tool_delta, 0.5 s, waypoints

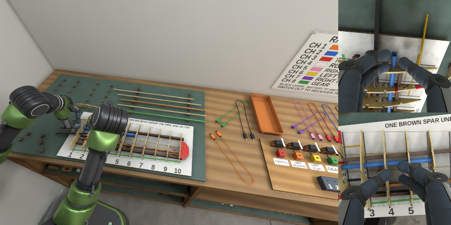R -205 548 333, 5 93 37, 99 0 -14, 9, tips 0 -14 146, 12 12 147, -12 13 147. L -393 581 379, 0 100 0, 14 0 99, 12, tips 0 15 145, 12 -14 146, -12 -15 147. Base. Camera 650, 3 79 62, 100 -4 0

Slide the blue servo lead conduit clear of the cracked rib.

R500500500500500501501t500500500i500501500m500500500 L500500516500500499499t500499499i500500500m500500500 B500499500
